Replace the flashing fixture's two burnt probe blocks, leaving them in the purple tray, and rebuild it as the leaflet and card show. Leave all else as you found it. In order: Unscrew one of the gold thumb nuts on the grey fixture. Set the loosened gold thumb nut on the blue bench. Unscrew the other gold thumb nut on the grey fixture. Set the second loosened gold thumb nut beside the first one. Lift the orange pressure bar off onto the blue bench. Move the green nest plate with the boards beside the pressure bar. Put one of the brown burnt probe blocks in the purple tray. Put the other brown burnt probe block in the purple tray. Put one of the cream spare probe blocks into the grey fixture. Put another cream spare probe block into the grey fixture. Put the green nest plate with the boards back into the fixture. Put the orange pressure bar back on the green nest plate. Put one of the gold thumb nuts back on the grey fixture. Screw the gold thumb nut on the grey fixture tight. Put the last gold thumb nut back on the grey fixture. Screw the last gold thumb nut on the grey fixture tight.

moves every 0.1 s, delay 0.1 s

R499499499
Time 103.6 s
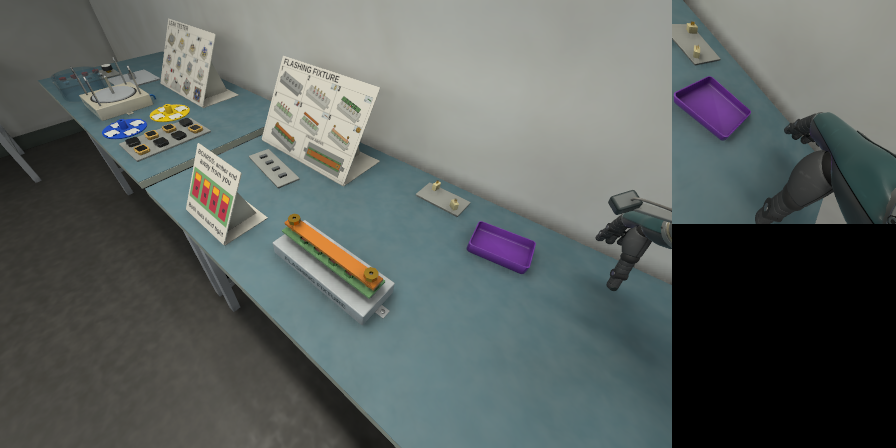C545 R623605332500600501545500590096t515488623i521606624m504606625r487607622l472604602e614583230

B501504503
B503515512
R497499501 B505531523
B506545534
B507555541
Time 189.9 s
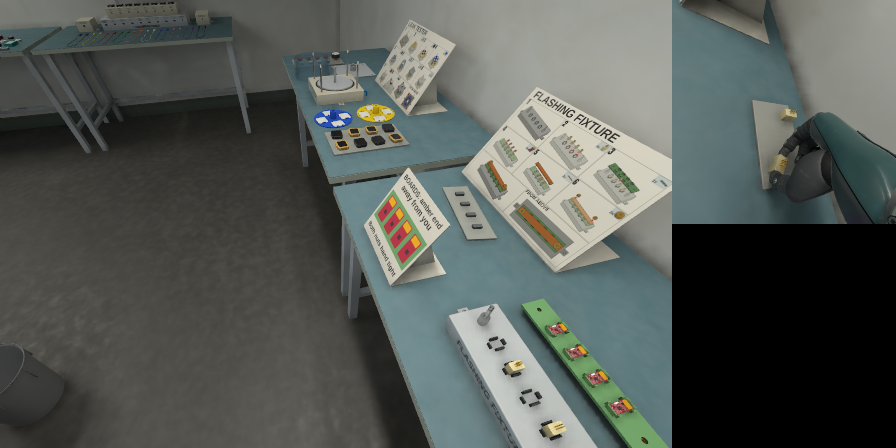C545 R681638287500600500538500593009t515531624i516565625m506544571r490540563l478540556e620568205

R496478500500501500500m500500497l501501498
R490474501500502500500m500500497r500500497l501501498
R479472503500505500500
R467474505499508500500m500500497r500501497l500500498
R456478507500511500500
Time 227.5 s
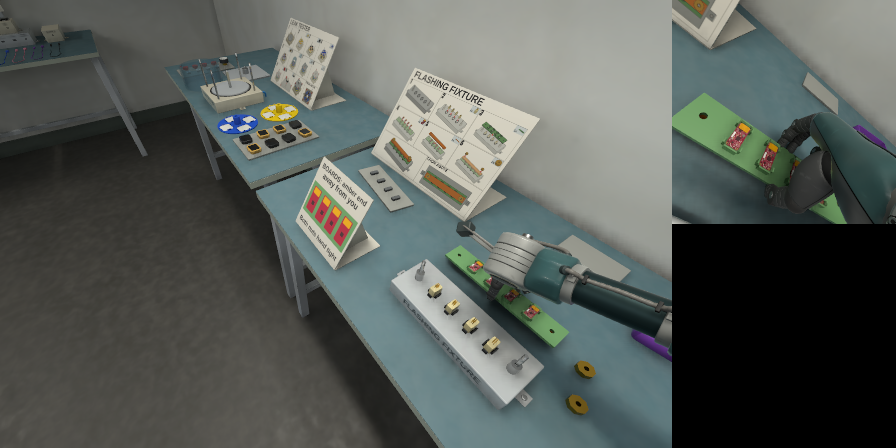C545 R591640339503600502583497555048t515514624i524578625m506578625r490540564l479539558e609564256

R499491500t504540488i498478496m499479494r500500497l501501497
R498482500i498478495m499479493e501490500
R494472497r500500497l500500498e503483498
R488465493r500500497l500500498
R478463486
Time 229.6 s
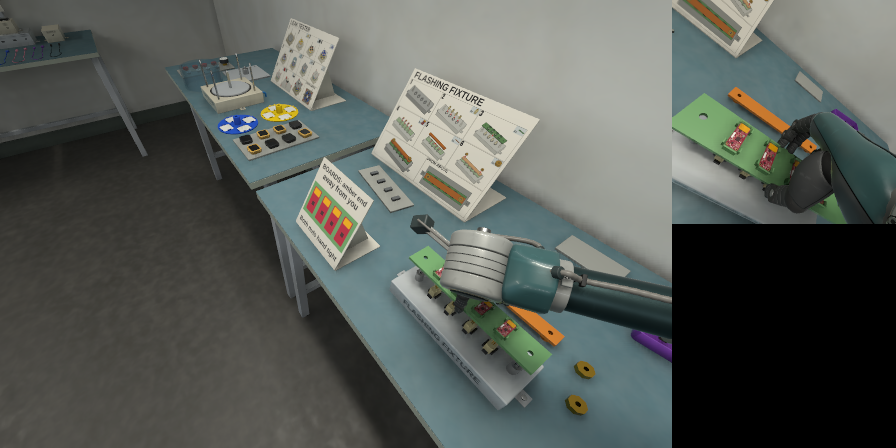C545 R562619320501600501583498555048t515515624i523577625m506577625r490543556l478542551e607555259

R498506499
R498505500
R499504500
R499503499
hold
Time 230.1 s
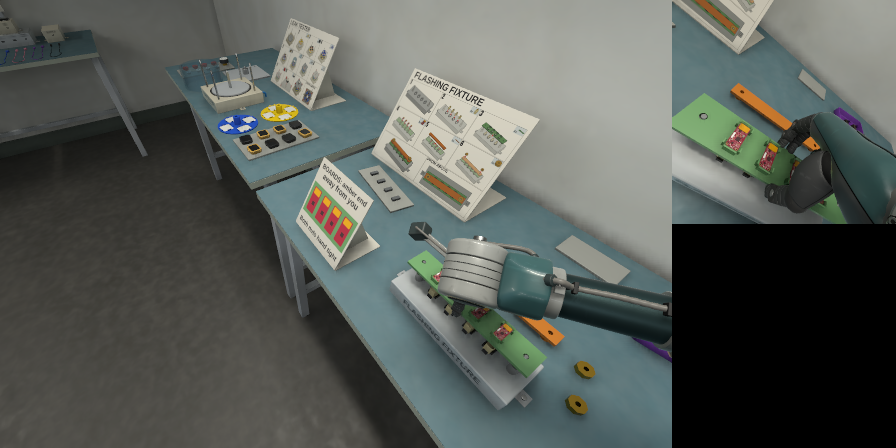C545 R562622320501600501583498555048t515515624i523577625m506577625r490543556l478542551e607557259

hold
hold
R499502500
R499504500500501500500
R499504500
R499503500
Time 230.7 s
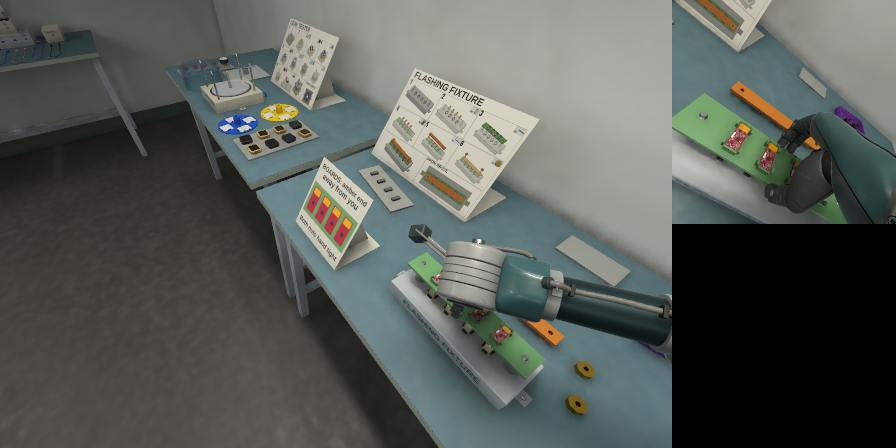C545 R562624320501600501584498554048t515515624i523577625m506577625r490543556l478542551e607558260

hold
R498500499
hold
hold
hold
R498505500
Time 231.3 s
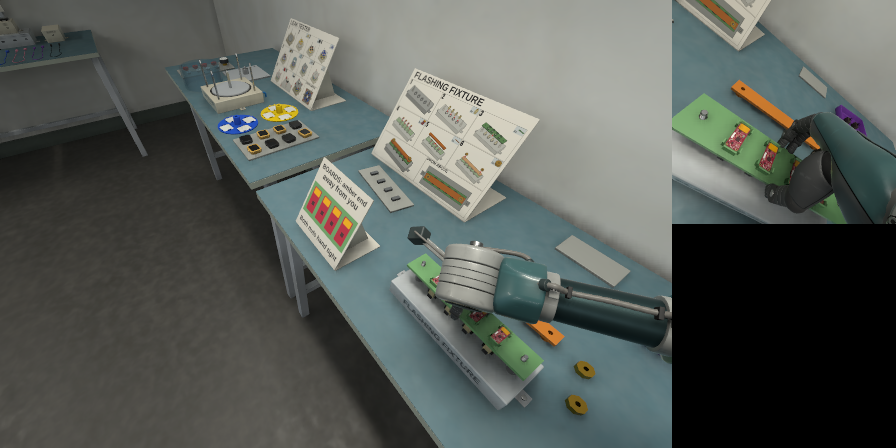C545 R562625320501600501584498554048t515515624i523577625m506577625r490543556l478542551e607559260

R498510500
R499513500500500499500
R499511499e499504501
R499507499e500502500
Re500500500
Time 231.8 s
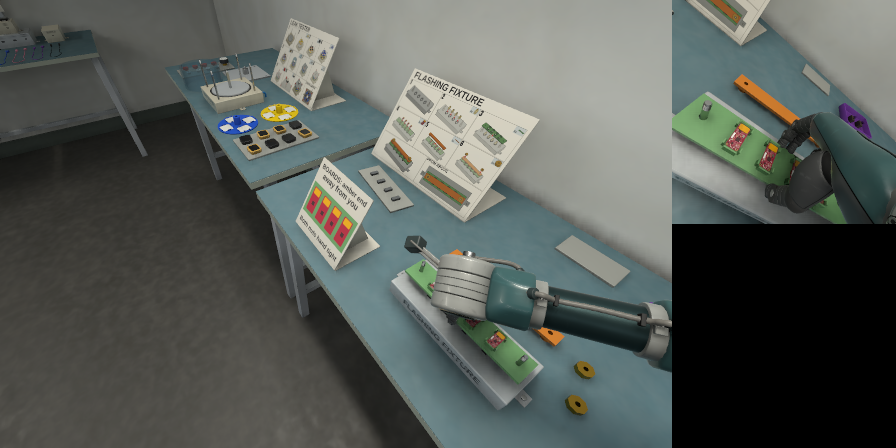C545 R562630320502600501584498554048t514515624i523577625m506577625r490543556l478542551e606562260

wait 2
Rt502531492i499484497m500485496
Rt501511499i500495500m500495499
Rt500499500i500501500m500501500
Rt500499500i500501500m500501500
Rt500499500i500502500m500502500
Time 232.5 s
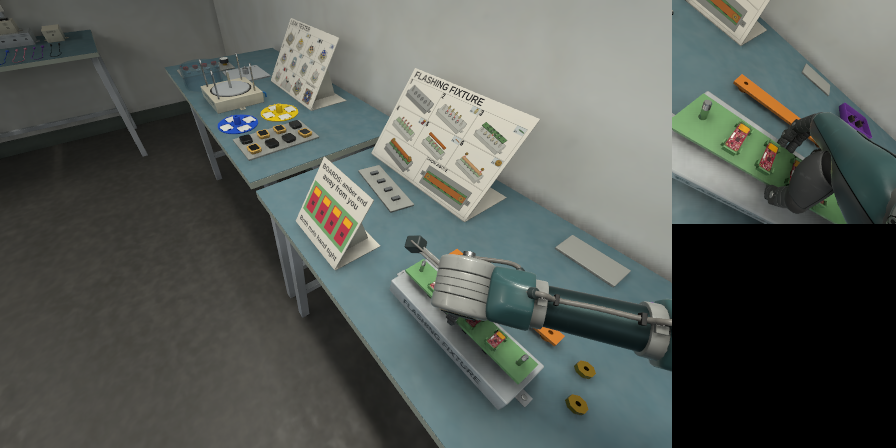C545 R562630320502600501584498554052t514512624i524579625m506579625r490543556l478542551e606561261

Rt500499500i500502500m500502500
Rt500494500i500506500m500505500r500499501l500499501
Rt500493500i500508500m500507500r500500503
Rt500496500i500505500m500504500r500498505l500499504
Rt501500500i500501500r500499503l501499503
R499498500t501502500r500497504l501499506
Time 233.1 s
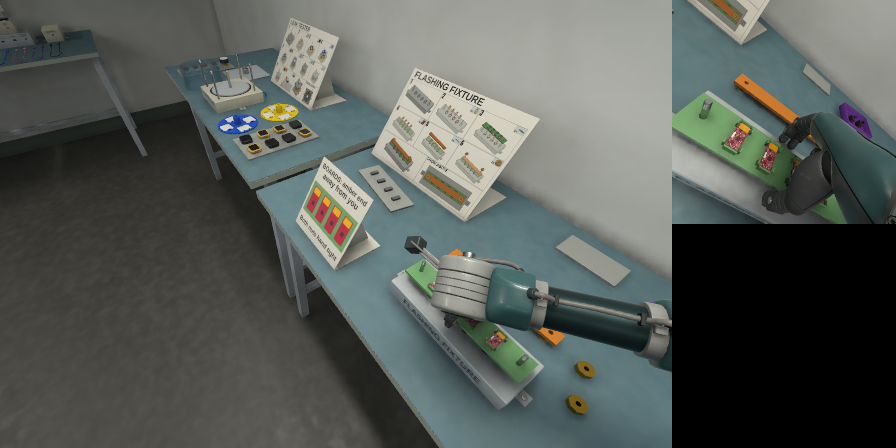C545 R562630320502600501584498554065t514506625i524587626m506586625r490542560l478540553e606561261

R499488500i500499500r500498504
R500478500l500499504
R503475503t500501500r500500502l500500502
R509480506
R519491513r500501501e506490492
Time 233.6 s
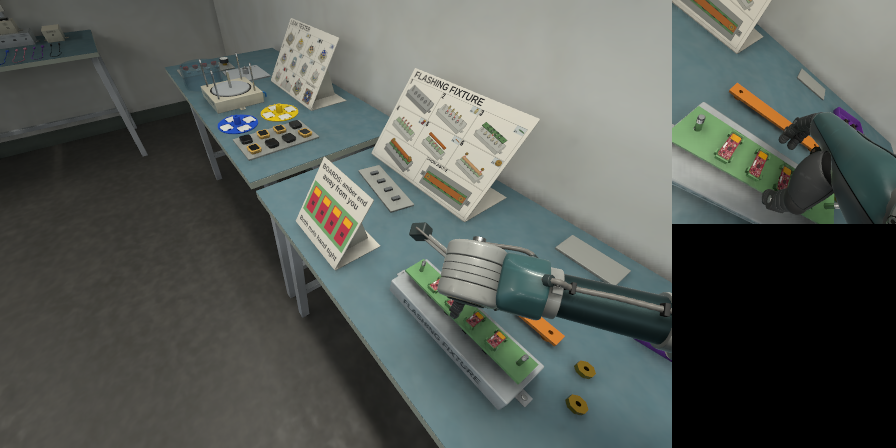C545 R564621321502600501584498554063t515508625i524586626m506585625r490539565l478539559e608557259

R529501519r500501501
R538507525
R542511528501499499500
R540518526e502507496
R534524522e500510499
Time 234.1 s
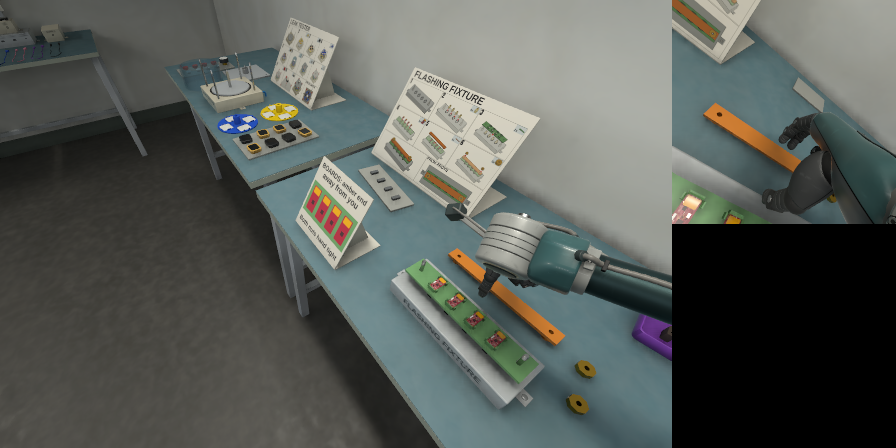C545 R582624333502600501583497555063t515508625i524586626m506585625r490540566l478539559e610556255

R523525516e498512502
R513523509e498512502
R505513504
R500505500
R499500499
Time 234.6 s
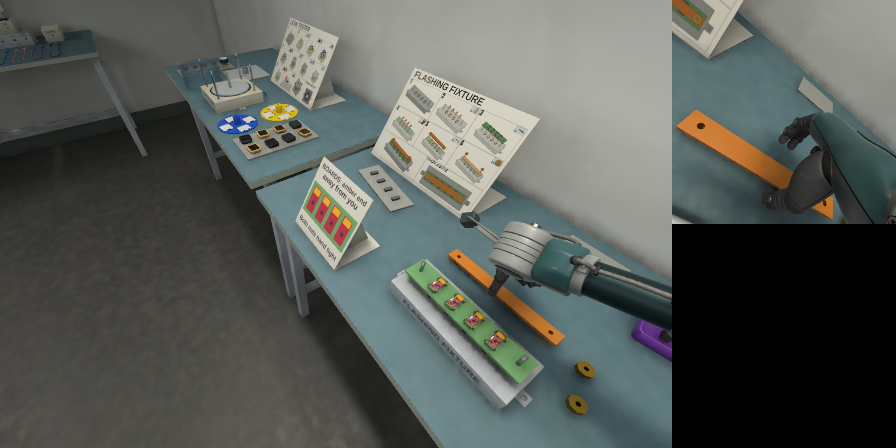C545 R591634339502600502583497555062t515508625i524586626m506585625r490540566l478539559e609561255

hold
R499500500t500502500i500498500m500497500
R499504500t500505500i500495500m500495500
R498507499m500495500
R498510499t500504500i500495500m500495500
R498512499t500504500i500495500m500495500
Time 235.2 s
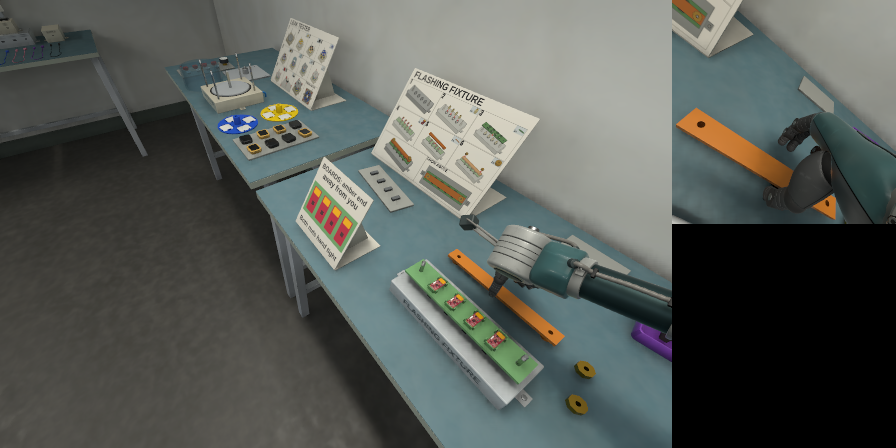C545 R591636339502600502583497555055t515512625i524582626m506581626r490540566l478539559e609562255

R499512499t500504500
R499509499t499500500i500499500m500499500
R499505500t500510499i500495500m500495499r500500499l500500499
Rt500501500i500499500m500500499r500500501l501500500
Rt500507499i500496499m500497499r500500499
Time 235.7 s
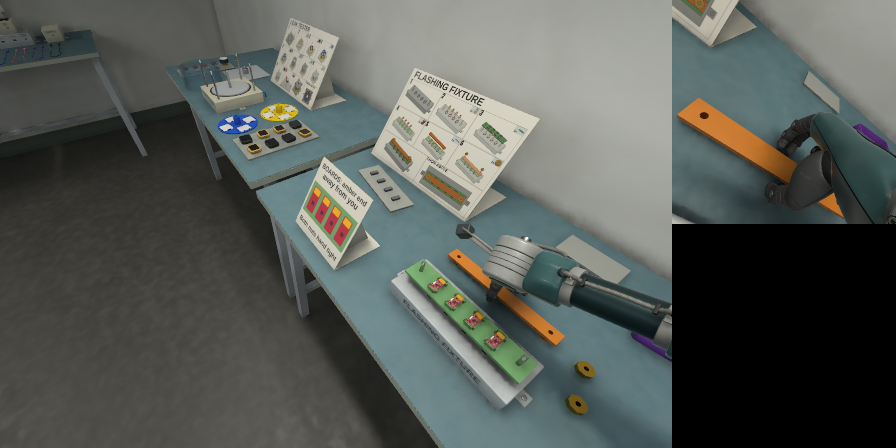C545 R591641338502600502583497555044t515517624i524576626m506576625r490540566l478539559e609565256

Rt500497500i500502500m500502501r500500501l500500501
Rt500501500i500497500m500498501
Rt500503500i500496500m500496500
Ri500495500m500495500
Rt500504500i500495500m500495500
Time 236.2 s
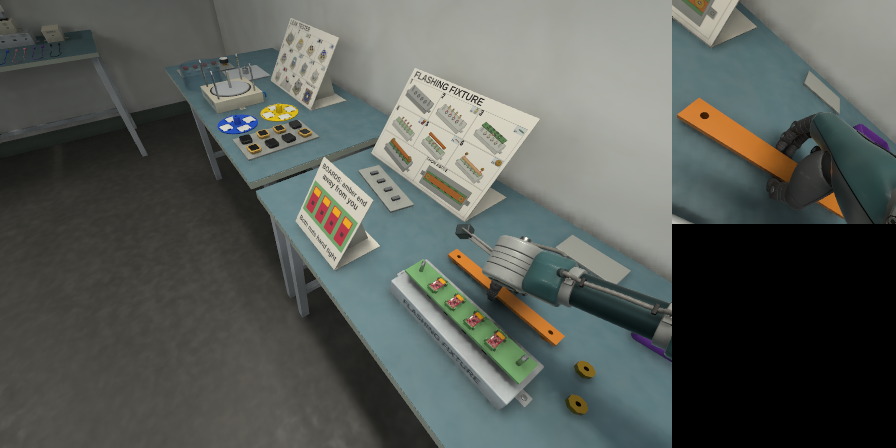C545 R591641339502600502583497555033t515522624i524571625m506571625r490540566l478539560e609565256

Rt500503500i500496500m500495500
Rt500503500i500501500m500495500
Rt500502500i500498500m500498500
Rt501511498i499494499m500495498r500500498l501500498
Rt501519495i499489498m500491496r500500497
Rt502522493i499489497m500489495r500500497l501500497
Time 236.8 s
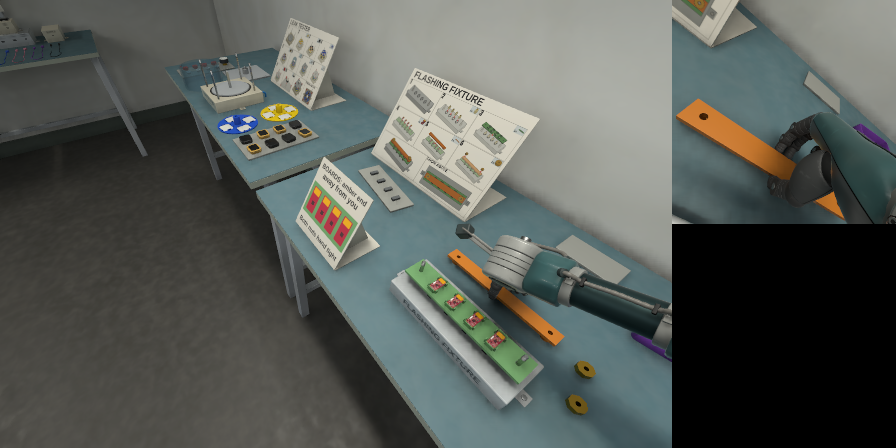C545 R591641339502600502583497555029t515524624i524568626m506568626r490540566l479539559e609565256

R498498499t502523493i499488497m499488496r500500497
R499492499r500500497l500500498
R498482499r500500497l500500498
R495471497r500500497l500500498e503484498
R489462493e503479498
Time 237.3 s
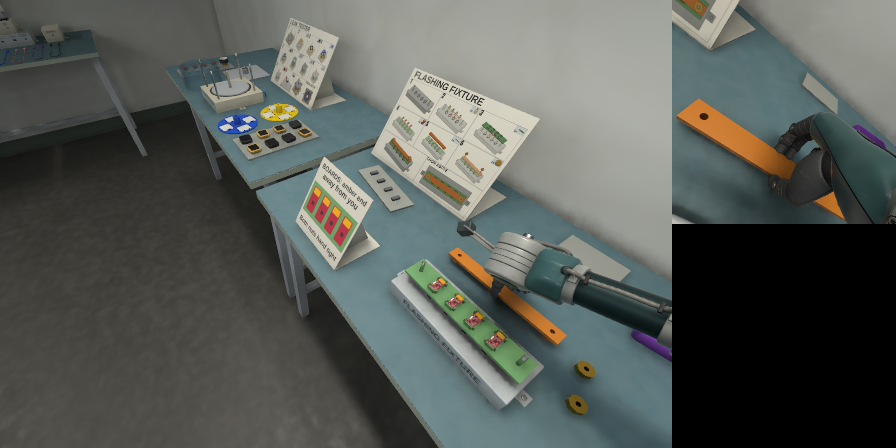C545 R591638338502600502583497555027t515526624i524567626m506567625r490540561l479540556e609564255

R478458487m500489496r500501497l500501498e503479497
R468461480e501482500
R459472475
R455482471499501500500r499501498l500501498
R457484473
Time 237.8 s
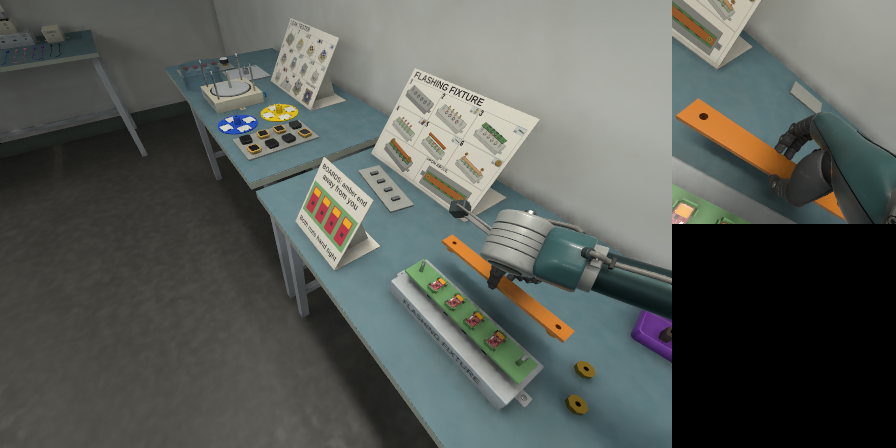C545 R576619329503600502583496555027t515526624i524567626m506567625r490541558l479541553e610554256

R462485477e493494511
R473489483r500502499e494494509
R483494489
R492498495
R496500498
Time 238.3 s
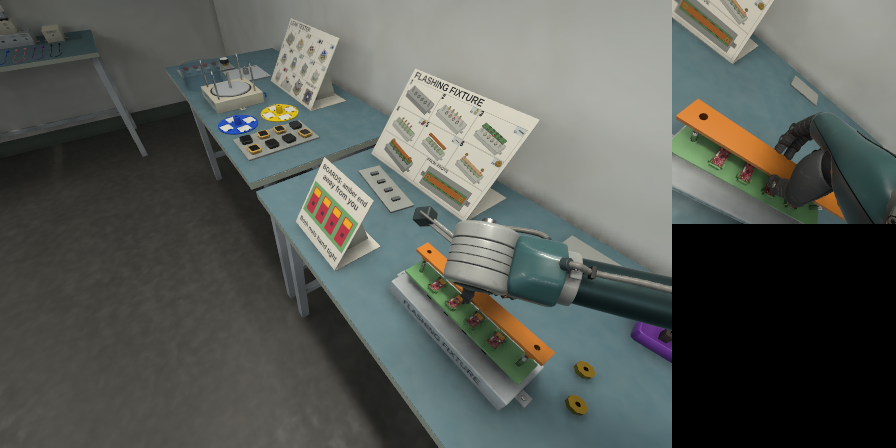C545 R562614320503600502584497554027t515526624i524567626m506567625r490543556l478541551e607553260

hold
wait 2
R499500500
R499500501500499501500
R499503500
R499507500
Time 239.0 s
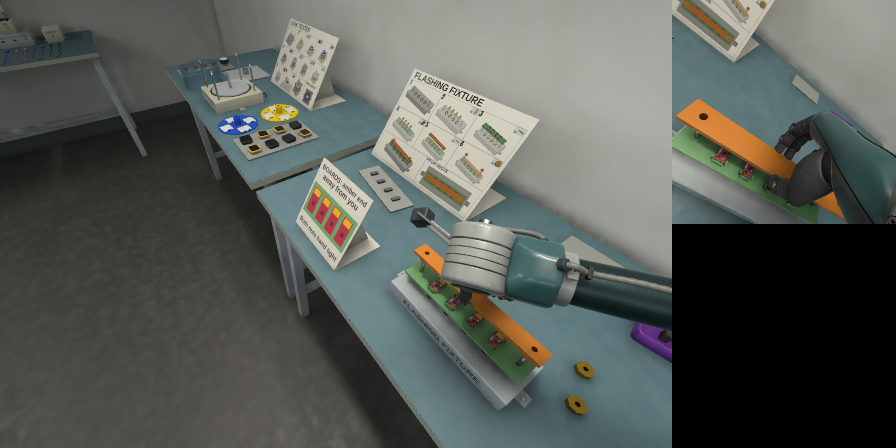C545 R562615320502600502584497555027t515526624i524567626m506567625r490543556l478541551e607553259

R499508499
R499506500
R499505500
R499505499
hold
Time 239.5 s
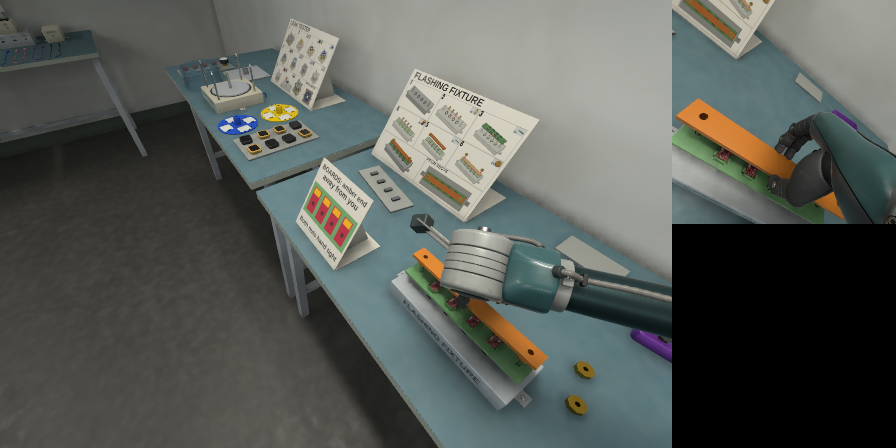C545 R562618320502600502583498555027t515526624i524567626m506567625r490543556l478541551e607555259

hold
hold
R499502500
R499505500500501500500
R499505500
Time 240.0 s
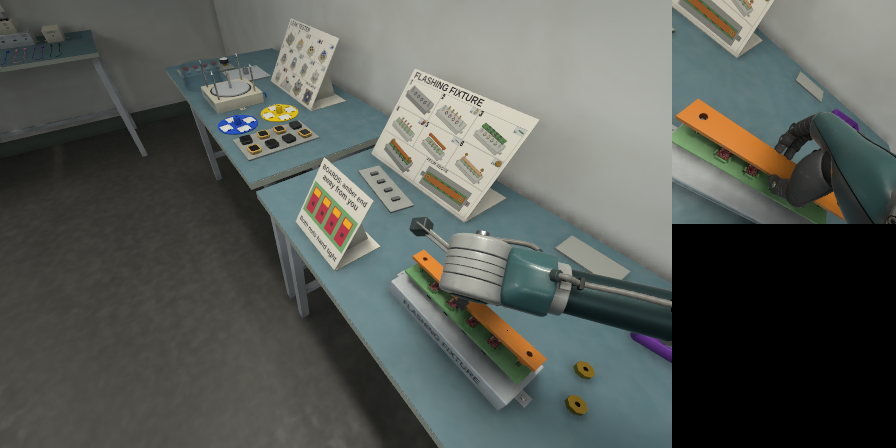C545 R562620320501600502584498555027t515526624i524567626m506567625r490543556l478541551e607556259

R500503500
R499501500
R498501499
hold
hold
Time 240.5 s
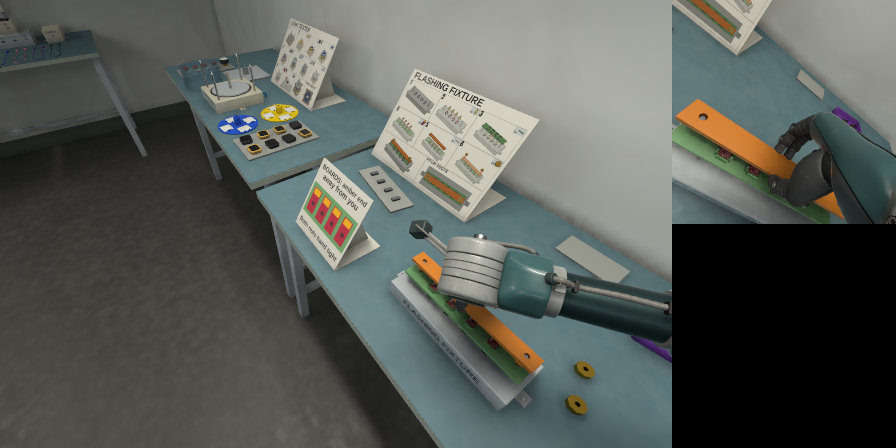C545 R562622320501600502584498554026t515525624i524567626m506567625r490543556l478541551e607557260

hold
R498502500
R498506500
R499509499
R499508499
R499504499501499499500
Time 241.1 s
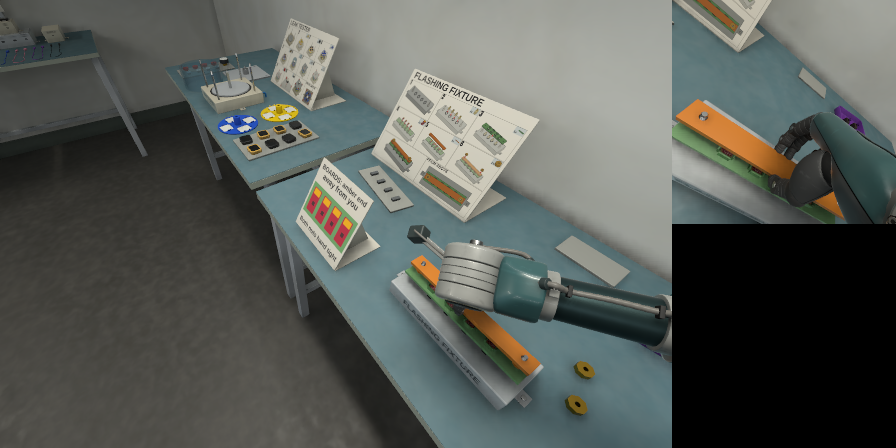C545 R562624320501600501584498554027t515525624i524567626m506567625r490543556l478541551e607559260

hold
R499500499500500500500
R499500500
hold
Rt501517495i499491497m500492497
Rt500506499i500497499m500497499
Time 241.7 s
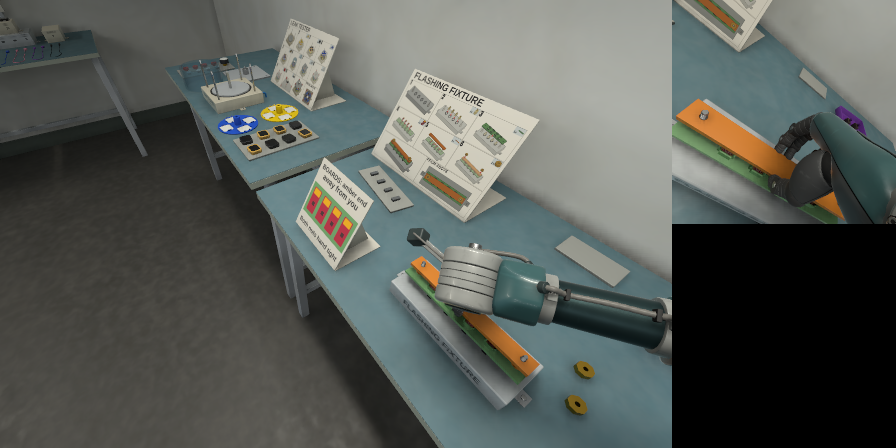C545 R562625320502600502584497555029t515524624i524568625m506568625r490543556l478541551e607559260

Rt500499500i500501500m500501500
Rt500499500i500501500
Rt500499500i500502500m500502500
Rt500498500i500502500m500502500
Rt500495500i500506500m500506500r500499501l500499501
Rr500499502l500499504
Rt500498500r500498506l500499503
Rr500499504l501499506
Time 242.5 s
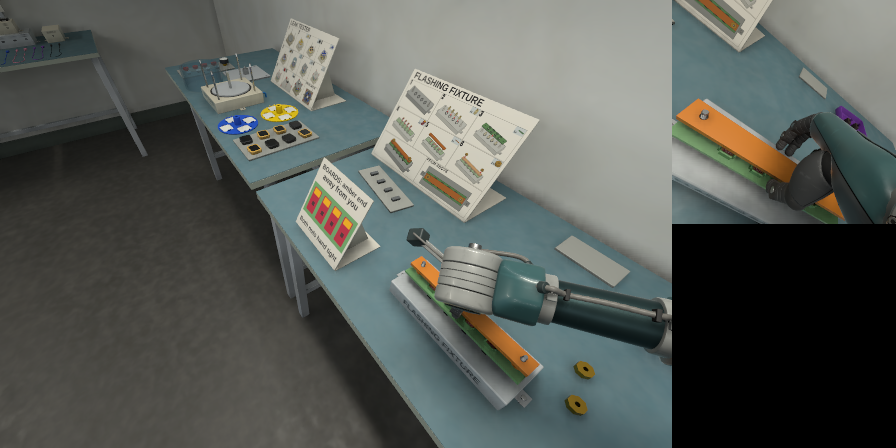C545 R562625320502600502584498555040t515519624i524574625m506574626r490542557l478540553e607559260

R499498499r500499506l501499504
R499493499r500499505l501499504e500494500
R500486499r500499503l500500502e501488499
R504484498500498500500r500500502e506488492
R511485495500495500500
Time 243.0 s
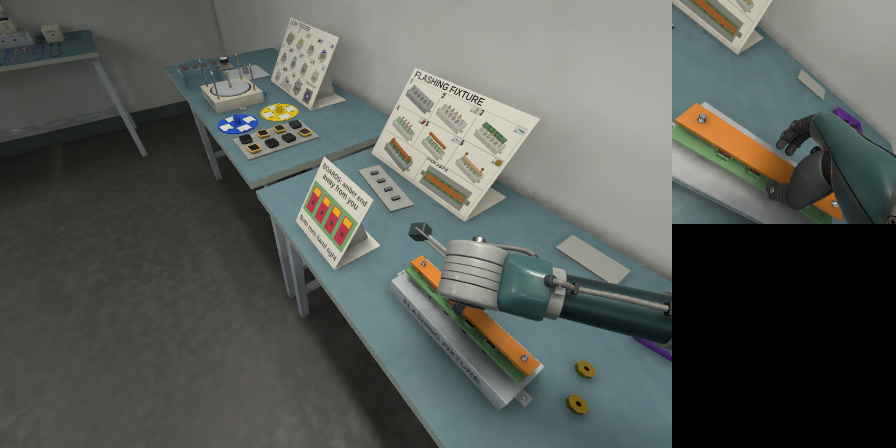C545 R563620319502600502583497556040t515519624i524575625m506575626r490540565l478539559e608555259

R523490489500490500500
R534494485500486500500
R543500481499483500500
R546504480499481500500e523498431
R547509480500481500500e517498430
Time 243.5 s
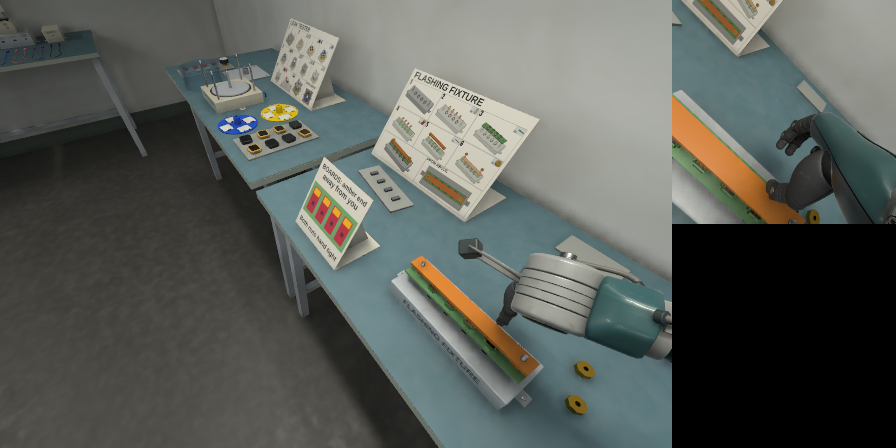C545 R581619312501600501566499575040t515519624i524575625m506575626r490540566l478539559e619553232

R546513480500481500500
R546518479499481500500
R546522479499481500500
R544524481500482500500
R539523483500483500500
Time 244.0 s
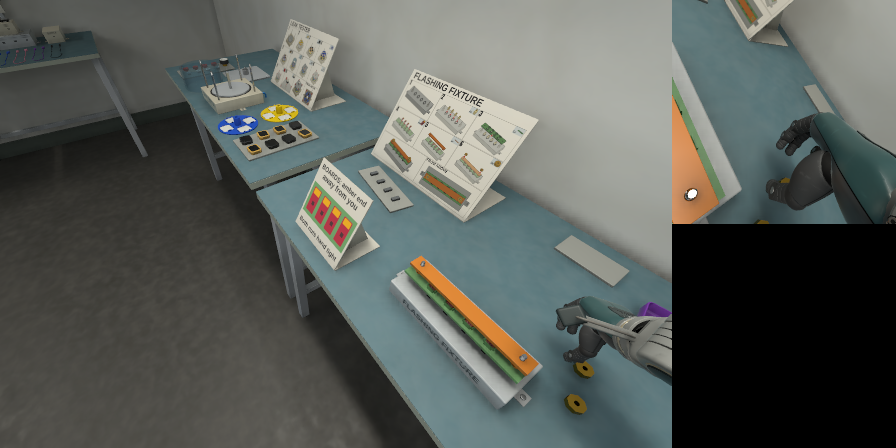C545 R606629302500600500537500593040t515519624i524575625m506575626r490540566l478539559e621555203

R528521487500488500500
R517517492500493500500
R507510496500496499500
hold
hold
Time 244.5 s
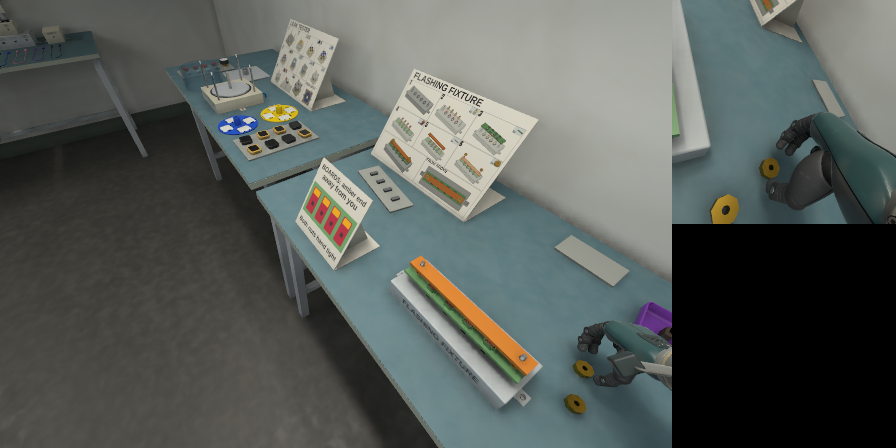C545 R615636298500600500524500597040t515519624i524575625m506575626r490540566l478539559e620556198

hold
hold
R498506500t500501500i499499500m500499500
R498513500t500506499i499497499m500497499
R498516500t500501500i500499500m500499500
R499514500
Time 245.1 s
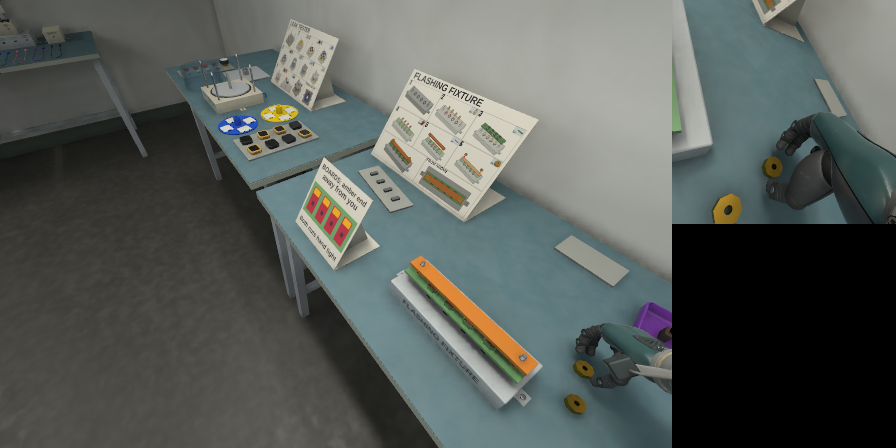C545 R614640298500600500524500597036t515522624i523573625m506573625r490540566l478539559e621558200

R499509500
hold
hold
hold
Rt500504500i500495500m500495500
hold
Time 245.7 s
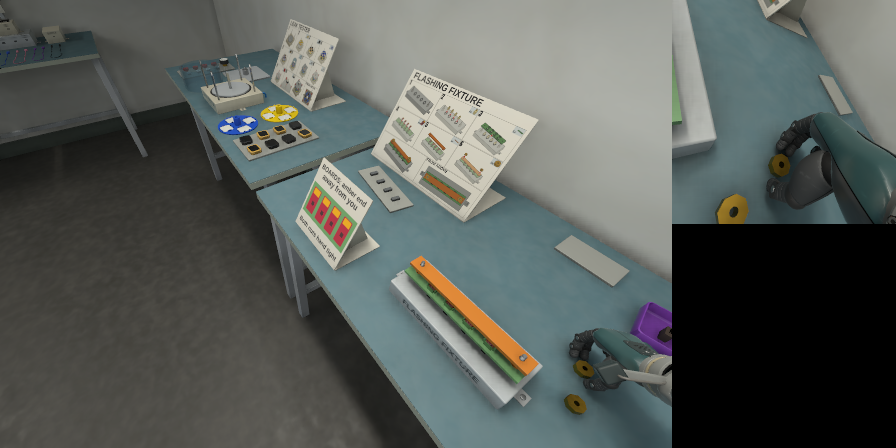C545 R614643298500600500524500597036t515521624i524573625m506572626r490540566l478539559e621559201

Rt500504500i500495500m500494500
Rt500504500i500495500m500494500
Rt500504500i500495500m500494500
Rt500504500i500495500m500494500
Rt500499500i500495500m500500499
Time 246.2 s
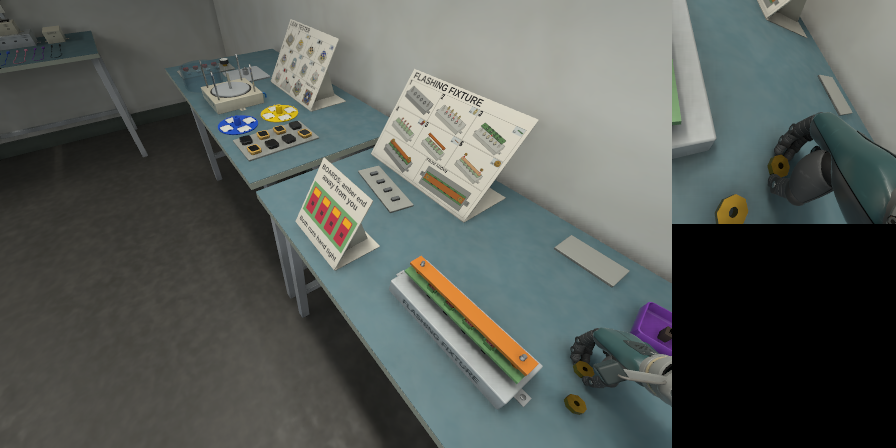C545 R614643298500600500524500597024t515526625i524565626m506566626r490540566l478539559e621558201

Ri500494500
Rt500505499i499498499m500496498
Rt501512497i499498498m500493498r500500498l501500498
Ri499499499m500494499r500500497
Rt501512497i499497499l501500497
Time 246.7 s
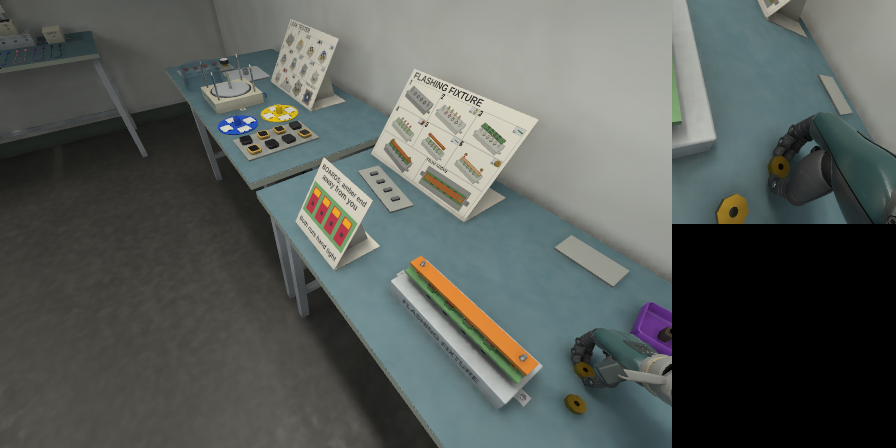C545 R614643298500600500524500597022t516527624i524563625m506564625r490540564l479539558e621558201

R498496499t500511498i499495499m500493498r500500497
R497491499r500500497l501500498
R494486500500497500500l500500498
R489482499500494500500i500496499r500500497l500500498
R482478499500490500500e500492493
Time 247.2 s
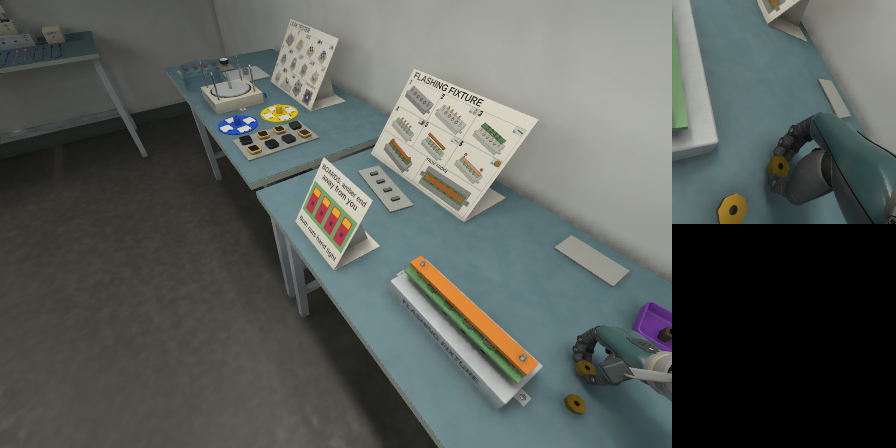C545 R613639298500600500521500598022t516527625i523563625m507564626r490540561l479540555e621558199

R474476498500485500500r500501497l500501498e500491494
R469475499500482500500
R467476498500481501500
R466476498500480501500r499501499l500501498
R466476498500480500500t500513497i499496499m499492497
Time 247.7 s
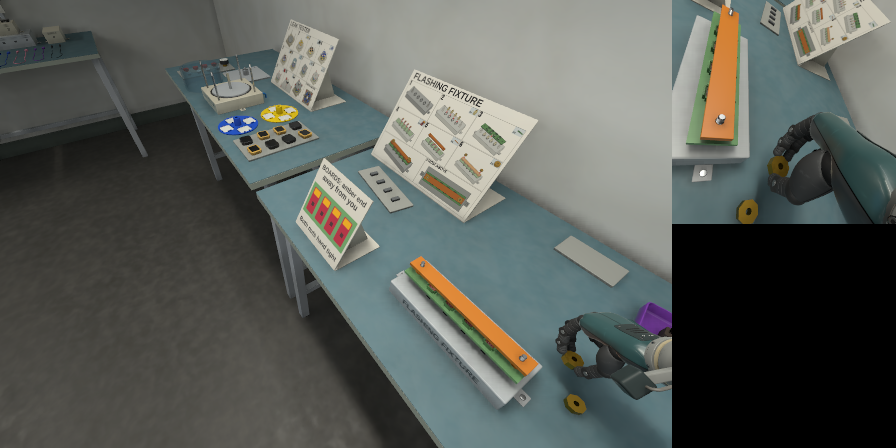C545 R597626297500600500489500599022t516527625i524562625m507564626r490541557l478541552e620554197

R465477498500480500500t500514496i499495498r500501499
R465478498500480500500t500515496i499494498m499491496r500501499
R468481498500481500500t500514497i499495499
R472483499500484501500t499512497i499496499m500492497r500501499
R478486499499488501500t499513497i499495499m500492497e501493507
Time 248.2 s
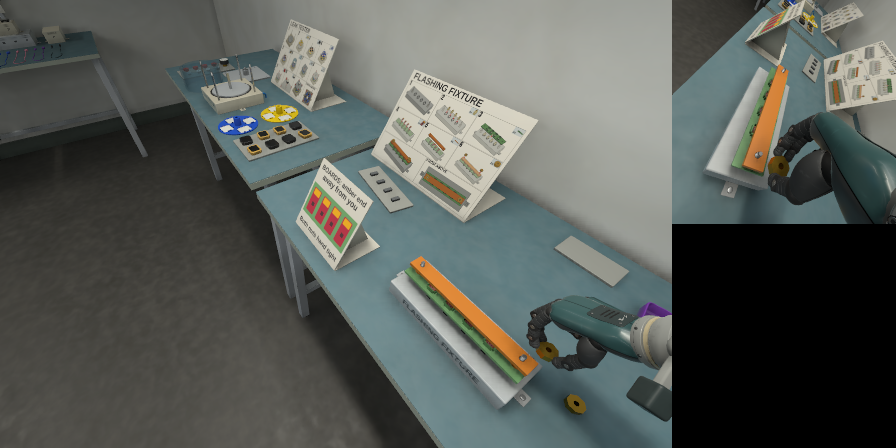C545 R582616296500600501458500591021t516527625i524562625m506564625r490542556l478541551e621552199

R485489499499492500500t499511497i499497499m500493497
R491493499499486500500
R496496499500474500500
R499499500500463501500e502508517
R499500500500457501500
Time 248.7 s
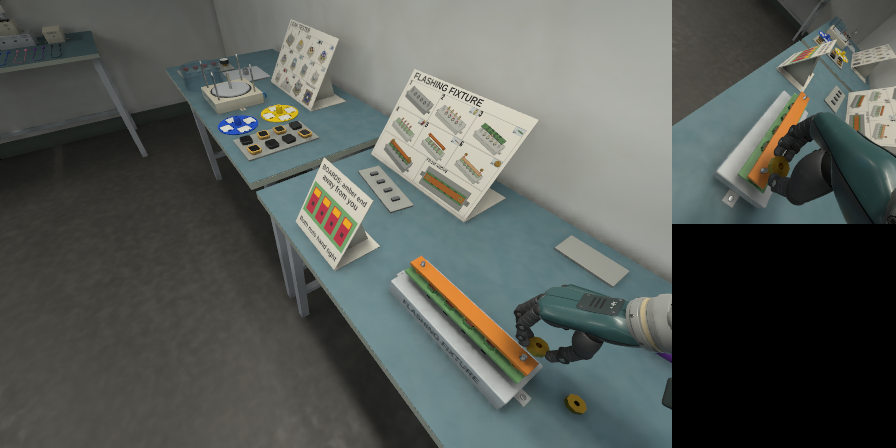C545 R577612296500600500431500572021t515527624i523563625m506564625r490543556l478541551e621550204

R499500500500454501500t500514497i500495499m500491497
R499499500500453500500t500515496e499501538
R499499500500453500500
R499499501500454500500i499495498m499490496
R499500501500459500500e494501536
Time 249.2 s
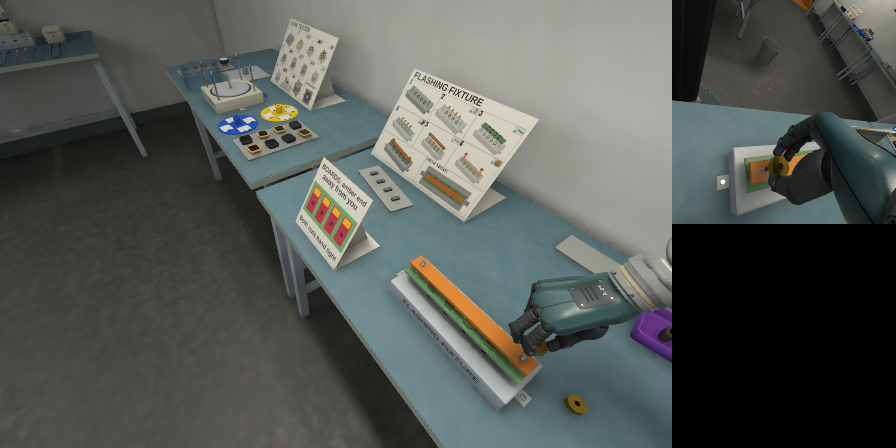C545 R577612296499600500401499489021t516527624i524562625m506564626r490543556l478541551e621552225

R499500500500476500500
hold
R499500498500499499500t499512497i499497499m500492497
Rt499510497
R499502499
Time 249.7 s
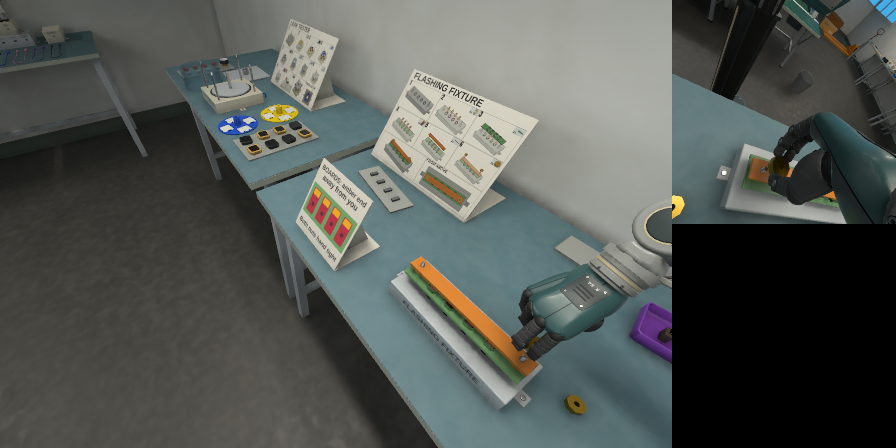C545 R577612296500600500405500468021t515527624i524562625m505564626r490543556l478541551e620553231

R498510498
R497517496
R498515497
R499510499
R498507500
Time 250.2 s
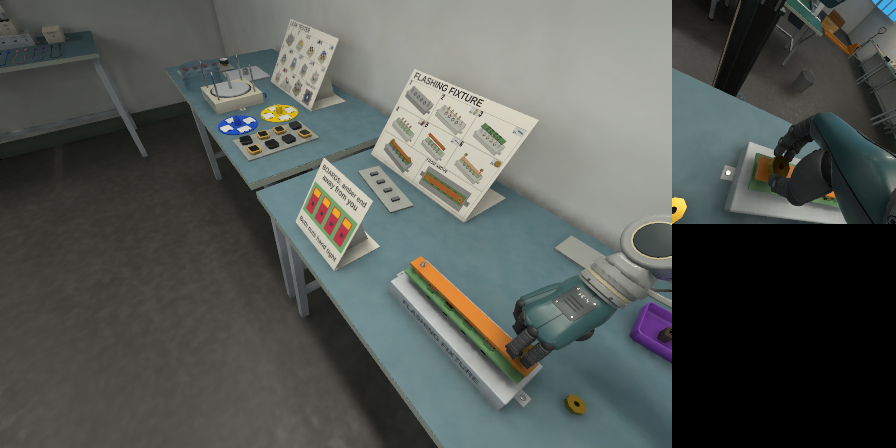C545 R577618295500600500405500468021t515527624i523562625m505564626r490543556l478541551e620555231

R498506499e500499502
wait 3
R499500500t499507499i500498500m500495498
Rt500502500i500499500m500499500
Rt500499500i500501500m500501500
Rt500499500i500502500m500501500
Rt500498500i500502500m500502500
Rt500497500i500503500m500502500
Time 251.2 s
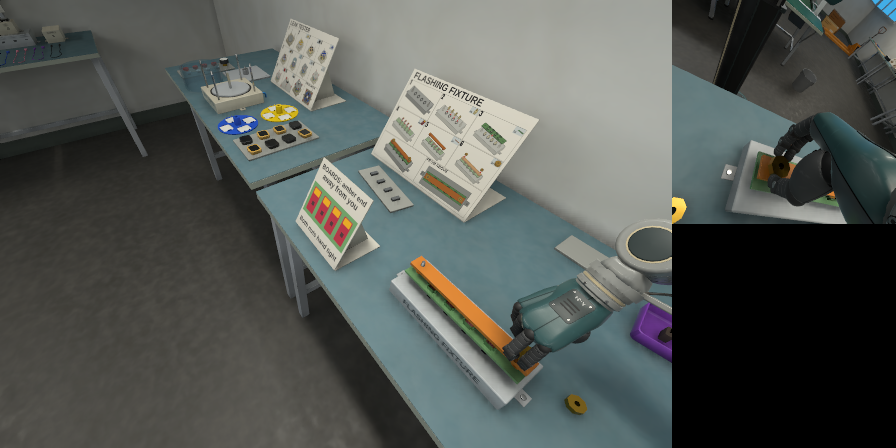C545 R577620295500600500405500468025t515525625i524564625m505566626r490543556l478541551e620555231

Rt500494500i500508500m500508500r500499502l500499501
Rt500496500r500497503l501498505
Rm501505500r500498506l500499504
Ri500502500r500499504l500499503
R500500502i500501500l500500502
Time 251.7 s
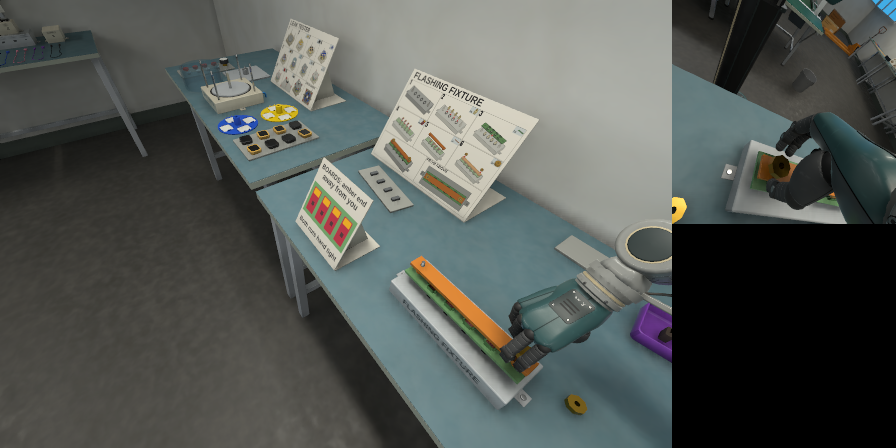C545 R577620295500600500405500468038t515520624i524572625m506574626r490540561l478540555e620555231

R505501509r500500502
R509501516l501500502
R508501517r500500502
R507501515r500500502l500500502
R510500511i498490499r500500502l500500502
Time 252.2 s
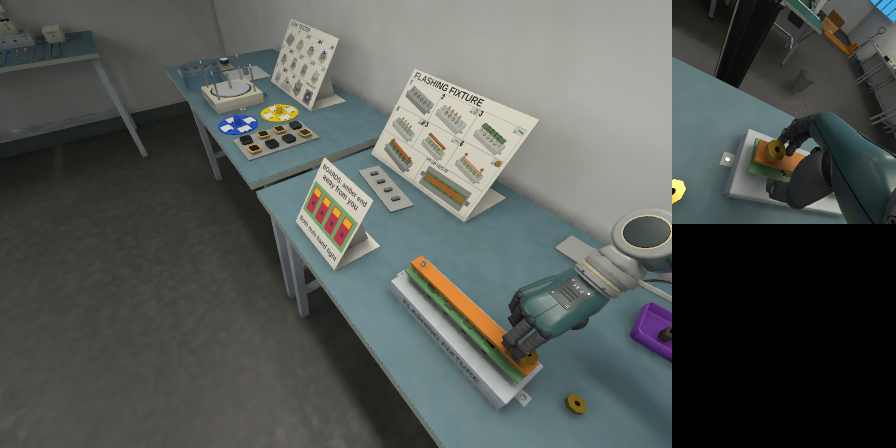C545 R581620302499600499405499468043t515520625i525583626m506574626r490540564l479539558e618556237

R515500506i498487499r500500502
R518500498i499485499
R519501488i501483498
R517500474e507497479
R510499468i502500500e507495473
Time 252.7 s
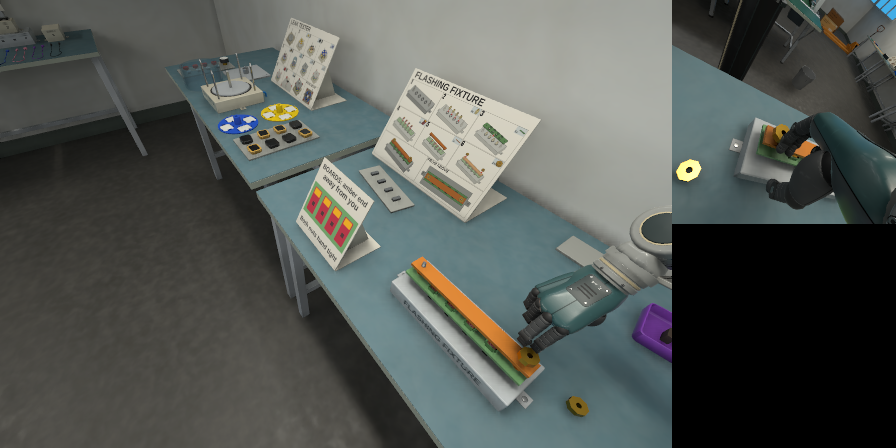C545 R588620301499600500405499469035t515520625i522567624m505573626r490540566l479539559e618556235

R501501471i501505501
R492502480i501506501
R485501489i500505501
R482500496
R483499505i500501500
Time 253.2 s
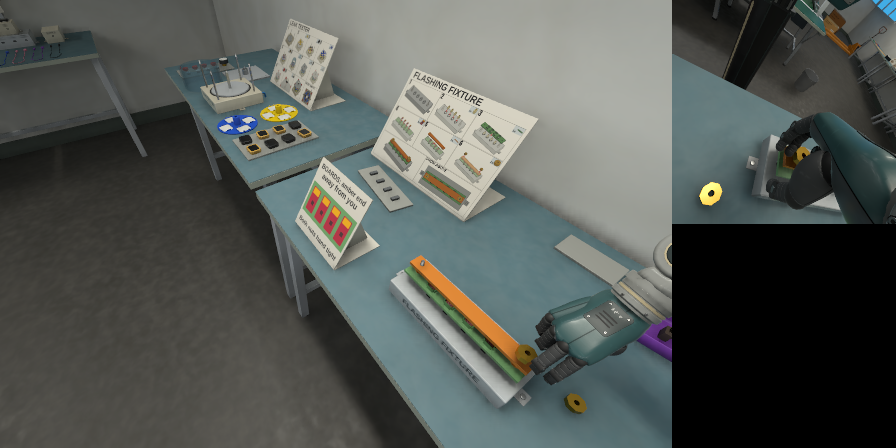C545 R585620291500600500405500468038t515520625i524573626m506573626r490540566l479539559e621555225

R485499513
R487500521
R490500527m498497499
R496500525m498493498
R503500519m499494498
